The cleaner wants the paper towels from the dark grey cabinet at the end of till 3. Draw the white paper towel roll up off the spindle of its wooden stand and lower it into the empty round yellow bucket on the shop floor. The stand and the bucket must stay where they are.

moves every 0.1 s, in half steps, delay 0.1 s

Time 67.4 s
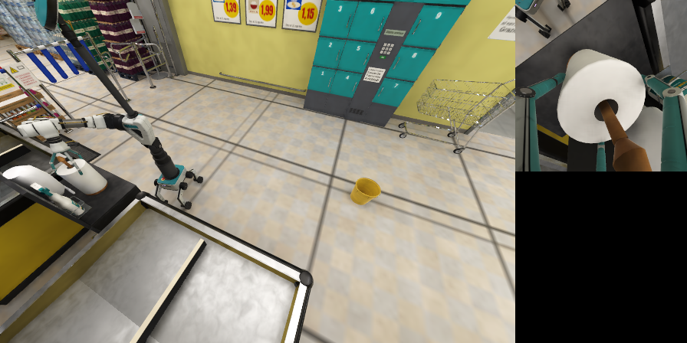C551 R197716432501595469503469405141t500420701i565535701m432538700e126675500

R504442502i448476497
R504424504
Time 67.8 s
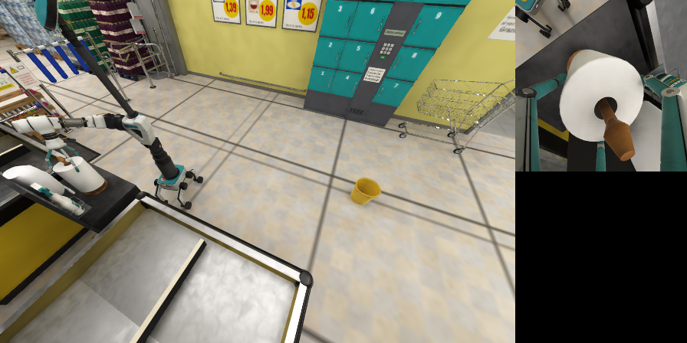C551 R197707432501595469503469405138t500423701i563534701m433538700e128671500

R504368502t500535502i448479496m557469496e534438508
R504356504e542416520
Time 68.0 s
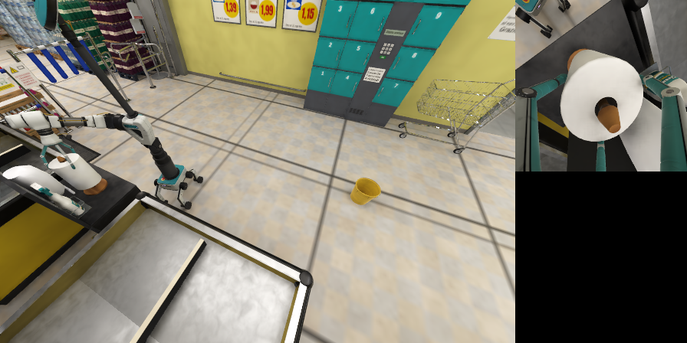C551 R197698431501595469503469405137t500423701i562534701m433538700e131666500

R504348504e548406530
R504346504i449480496m558469496e556402534
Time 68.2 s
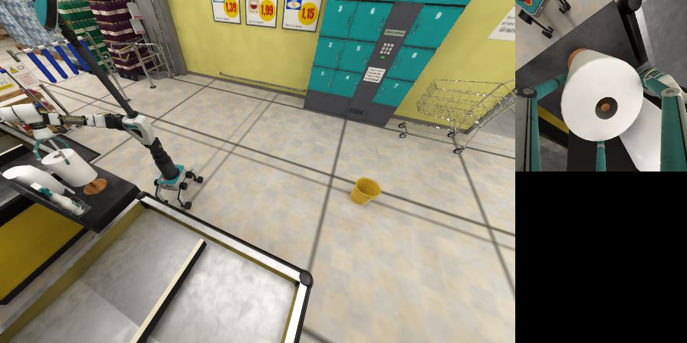C551 R197689431501595469503469405137t500424701i562535701m433538700e133663501

R504344504e562412526
R504346502e570416524
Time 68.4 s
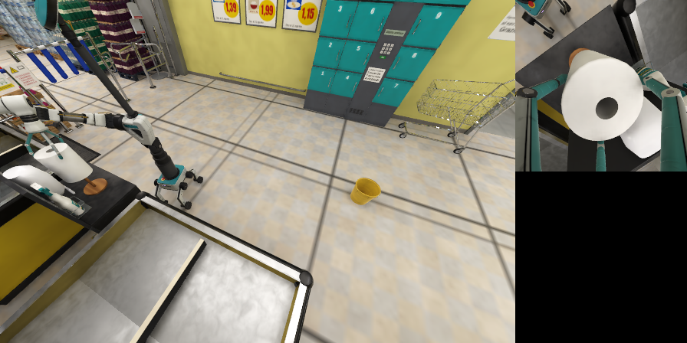C551 R197678432501595469504469405137t500424701i561536701m433538700e137655503

R504346502e578418524
R504346502t499534502i449479496e590422521
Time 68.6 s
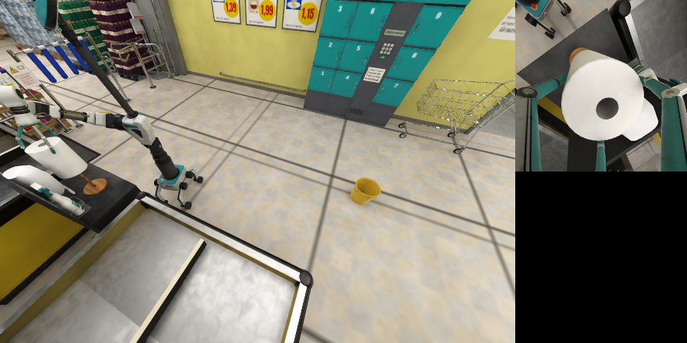C551 R197666431501595470503470405137t500424701i561536701m433538700e143648505

R504348504e602426519
R506358504e610426525
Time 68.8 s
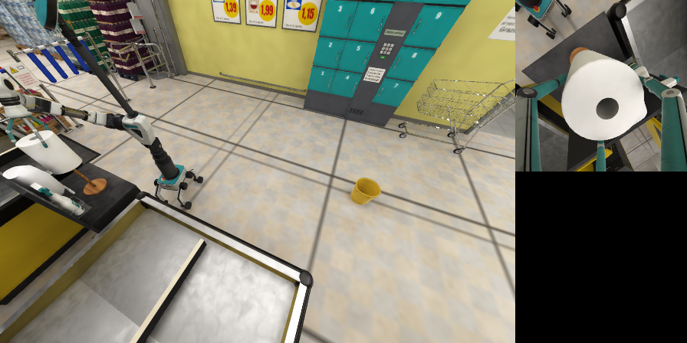C551 R197654431501595470504470405137t500424701i561537701m433538700e149642507

R506374506t499533502m559470496e614428535
R508392522494502500500e586438545
